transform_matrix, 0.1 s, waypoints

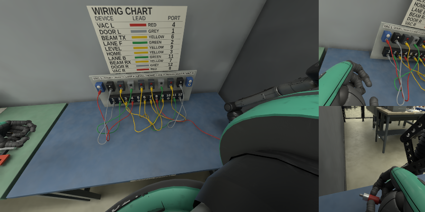R 75 -543 52, -45 -33 -83, -60 80 1, 2, tips 17 34 107, 18 57 108, 7 45 63, -10 43 56, -22 42 51. L 481 289 224, -22 -73 -65, -97 24 5, 11, tips 18 -28 106, 17 -65 108, 6 -43 74, -10 -40 66, -21 -39 60. Base. Head -28 45. Camera 79 -38 596, 61 -33 -72, -47 -88 1
right matrix: -0.660 -0.599 -0.453 0.075 -0.501 0.801 -0.328 -0.543 0.559 0.010 -0.829 0.052; gripper: 0.002; thumb: 0.017 0.034 0.107; index: 0.018 0.057 0.108; middle: 0.007 0.045 0.063; ring: -0.010 0.043 0.056; little: -0.022 0.042 0.051
left matrix: -0.119 -0.969 -0.217 0.481 -0.640 0.242 -0.729 0.289 0.759 0.053 -0.649 0.224; gripper: 0.011; thumb: 0.018 -0.028 0.106; index: 0.017 -0.065 0.108; middle: 0.006 -0.043 0.074; ring: -0.010 -0.040 0.066; little: -0.021 -0.039 0.060
base: 0.000 0.000 0.000
head: -0.487 0.784

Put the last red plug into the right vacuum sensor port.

right matrix: -0.662 -0.592 -0.460 0.075 -0.495 0.806 -0.324 -0.544 0.562 0.013 -0.827 0.052; gripper: 0.000; thumb: 0.018 0.042 0.102; index: 0.020 0.048 0.103; middle: 0.007 0.045 0.062; ring: -0.010 0.042 0.056; little: -0.022 0.042 0.050
left matrix: -0.119 -0.969 -0.217 0.481 -0.641 0.242 -0.729 0.289 0.759 0.053 -0.649 0.224; gripper: 0.012; thumb: 0.018 -0.028 0.107; ring: -0.010 -0.040 0.065
base: 0.000 -0.001 0.000
head: -0.484 0.784
